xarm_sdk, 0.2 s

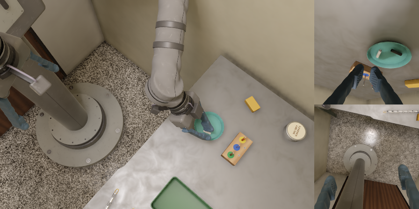R 327 -94 1173, 0 0 -100, 18 -98 0, 124. L 686 101 870, 61 2 -79, -14 99 -9, 13. Camera 666 -147 1736, -17 27 -95, 86 51 -1
right.set_servo_cartesian([326.9, -94.1, 1172.6, -179.9, 0.0, 10.3])
right.set_gripper_position(850)
left.set_servo_cartesian([685.6, 101.3, 870.1, -173.8, 37.1, -167.9])
left.set_gripper_position(91)

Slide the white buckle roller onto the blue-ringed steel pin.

right.set_servo_cartesian([326.9, -94.0, 1172.6, -179.9, 0.0, 10.2])
left.set_servo_cartesian([684.2, 120.8, 866.0, -179.6, 38.0, -173.4])
